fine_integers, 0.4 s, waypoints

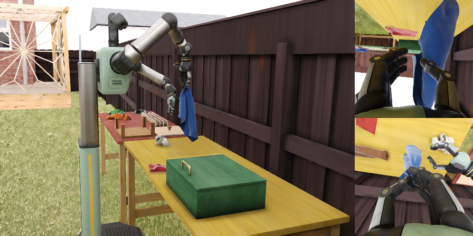R 527 1 464, 1 0 -100, -26 96 0, 0, tips 0 -11 144, 23 -2 145, 0 6 148, -23 -2 145. L 492 86 266, -10 -84 -54, 99 -11 -1, 28, tips 0 23 145, 23 -22 146, 0 -22 147, -23 -22 146. Base. Camera -247 -2083 634, 32 93 -18, 95 -32 1
52682,76,46364,-4170,31016,10,0,0,-1117,14442,2303,-227,14464,0,611,14811,-2303,-230,14503,49178,8642,26586,17143,15416,-9552,2809,0,2349,14514,2303,-2153,14618,0,-2229,14667,-2303,-2236,14645,0,0,0

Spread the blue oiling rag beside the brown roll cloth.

52674,71,46371,-4170,31016,10,0,0,-502,14169,2303,-231,14457,0,-134,14491,-2303,-254,14487,49172,8635,26589,17143,15416,-9552,2824,0,2414,14491,2303,-2188,14628,0,-2171,14622,-2303,-2163,14608,9,10,-2
